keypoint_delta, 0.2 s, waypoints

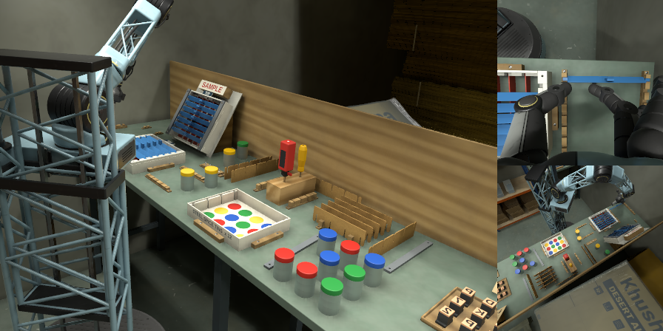R -645 547 1846, -33 92 -19, -62 -7 78, 30, tips 0 -28 176, 30 124 157, 0 26 178, -30 123 159. Base. Camera 672, 2 37 93, 100 -6 0

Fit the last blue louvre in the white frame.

R460501534503501499497499506t500500500i500500500r500502498 B500500500
